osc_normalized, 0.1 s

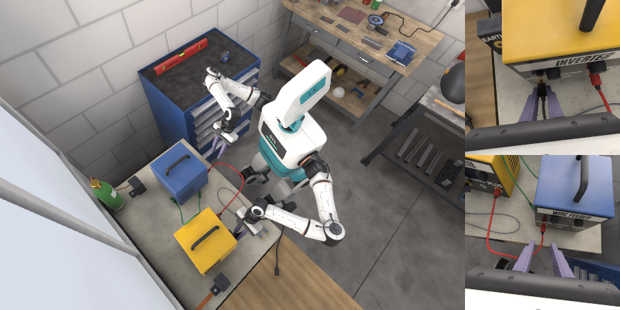R 410 -109 168, 39 11 -91, 27 -96 0, 39. L 507 291 55, 42 9 -90, 20 -98 0, 19. Base. Camera 695 472 1314, -27 -41 -87, -87 49 4

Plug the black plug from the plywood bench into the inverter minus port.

[0.000, 0.000, 0.000, 0.000, 0.000, 0.000, 0.38, 0.031, 0.006, -0.002, 0.005, -0.009, -0.001, 1.00, 0.000, 0.000, 0.000]
